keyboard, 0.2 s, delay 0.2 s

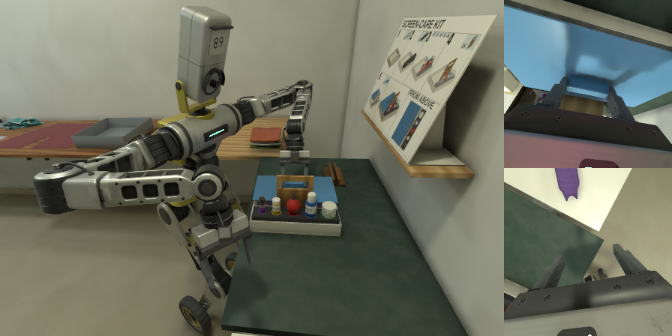R -72 468 382, 14 97 -22, -85 0 -53, 90. L 128 524 806, -7 87 -49, 99 0 -13, 69. Base. Camera 619, -3 49 87, 100 6 0

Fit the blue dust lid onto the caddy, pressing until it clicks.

L> f3 s2 x10
